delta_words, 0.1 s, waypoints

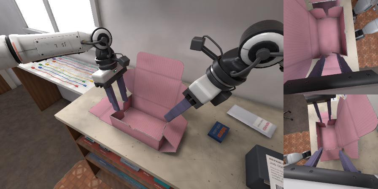R 110 314 293, -34 90 27, 73 7 68, 70. L -86 389 407, 16 99 -6, -47 2 -88, 50. Base. Camera 471, 0 64 76, 100 0 0

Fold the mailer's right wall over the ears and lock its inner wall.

R right 12 down 6 near 5 tipaway 0 L left 2 down 18 tipnear 1 tipleft 1 open 2 B500500500
